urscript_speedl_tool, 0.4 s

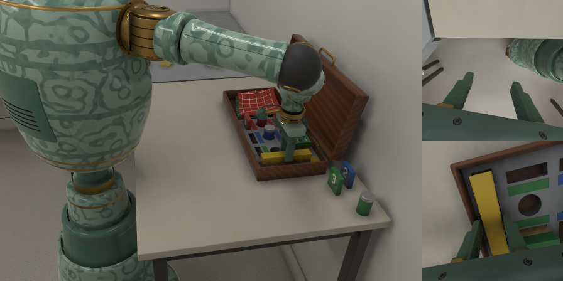R 232 669 926, 1 100 0, -18 0 98, 34. L -347 535 1317, 0 100 1, -4 1 -100, 60. Base. Camera 1537, 1 56 83, 100 -1 0

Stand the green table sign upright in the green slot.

speedl(in_tool([-0.015, -0.039, -0.092, 0.00, 0.01, 0.36]), a=5) # right
rq_move(177) # right
speedl(in_tool([0.000, 0.000, 0.000, 0.00, 0.00, 0.00]), a=5) # left
rq_move(116) # left
set_base([0.000, 0.000, 0.000])
